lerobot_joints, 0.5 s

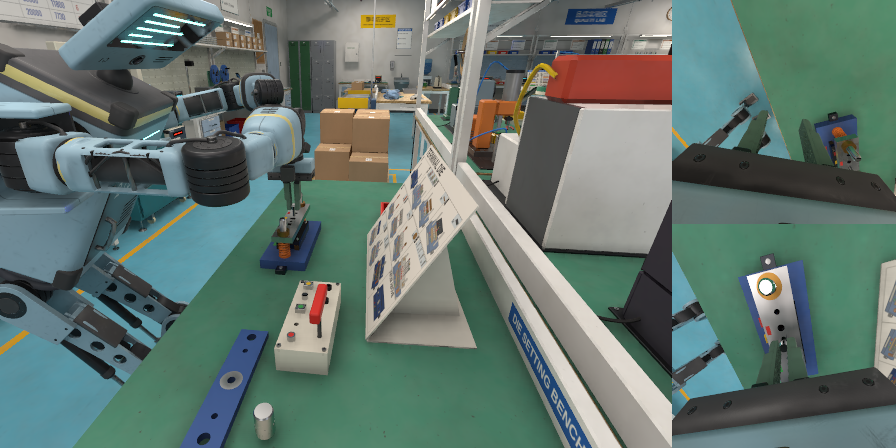R joints 118 21 -84 94 -92 95 -3, 515 -61 114, 1 1 -100, 97 -26 1, 11. L joints 130 44 -88 113 -80 95 115, 463 182 166, 0 -1 -100, 71 -71 1, 45. Torso joints 366. Base. Camera 506 -919 449, 13 90 -42, 99 -14 0
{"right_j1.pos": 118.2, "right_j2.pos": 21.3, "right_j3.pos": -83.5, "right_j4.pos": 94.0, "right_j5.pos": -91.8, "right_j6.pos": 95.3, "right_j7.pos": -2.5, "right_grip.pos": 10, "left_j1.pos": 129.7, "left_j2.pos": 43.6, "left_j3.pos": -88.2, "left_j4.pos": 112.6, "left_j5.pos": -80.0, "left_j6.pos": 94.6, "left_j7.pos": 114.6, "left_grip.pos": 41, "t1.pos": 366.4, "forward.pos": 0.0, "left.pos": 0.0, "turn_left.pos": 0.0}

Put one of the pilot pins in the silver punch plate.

{"right_j1.pos": 117.1, "right_j2.pos": 21.4, "right_j3.pos": -84.2, "right_j4.pos": 94.1, "right_j5.pos": -92.9, "right_j6.pos": 94.3, "right_j7.pos": -2.5, "right_grip.pos": 0, "left_j1.pos": 129.7, "left_j2.pos": 43.6, "left_j3.pos": -88.2, "left_j4.pos": 112.6, "left_j5.pos": -80.0, "left_j6.pos": 94.6, "left_j7.pos": 114.6, "left_grip.pos": 41, "t1.pos": 366.4, "forward.pos": 0.0, "left.pos": 0.0, "turn_left.pos": 0.0}
